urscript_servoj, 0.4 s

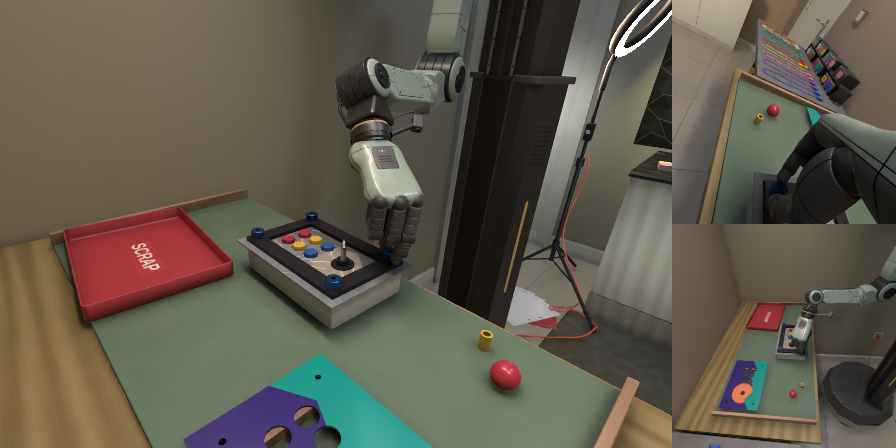R joints -40 4 92 29 -72 -52, 376 386 893, 0 0 -100, 2 100 0, 6, tips 20 38 148, 21 73 150, 8 53 77, -13 50 69. Torso joints 813. Base. Camera 608 860 1166, -26 -87 -41, -96 27 3
servoj([-0.6977, 0.0678, 1.6075, 0.4982, -1.2533, -0.9107])
rq_move(242)
set_thumb([0.020, 0.038, 0.148])
set_index([0.021, 0.073, 0.150])
set_middle([0.008, 0.053, 0.077])
set_ring([-0.013, 0.050, 0.069])
set_torso([0.813])
set_base([0.000, 0.000, 0.0000])

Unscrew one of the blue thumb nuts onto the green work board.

servoj([-0.6596, 0.2525, 1.3714, 0.6405, -1.5719, -1.4880])
rq_move(255)
set_thumb([0.020, 0.048, 0.145])
set_index([0.023, 0.063, 0.147])
set_middle([0.008, 0.054, 0.075])
set_ring([-0.013, 0.052, 0.068])
set_base([0.000, 0.000, 0.0005])
